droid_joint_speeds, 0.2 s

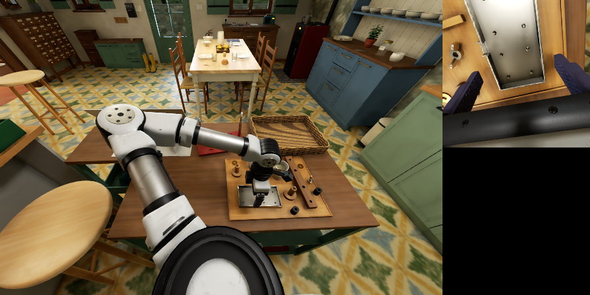R joints -42 105 96 140 84 75 -4, 516 -144 74, 0 0 -100, -100 6 0, 103. Torso joints 617. Base. Camera 250 -3 608, 68 -3 -73, -4 -100 0

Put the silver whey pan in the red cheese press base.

[0.05, -0.07, 0.18, -0.02, 0.17, -0.06, -0.03, 0.06, 0.000, 0.000, 0.000, 0.00]
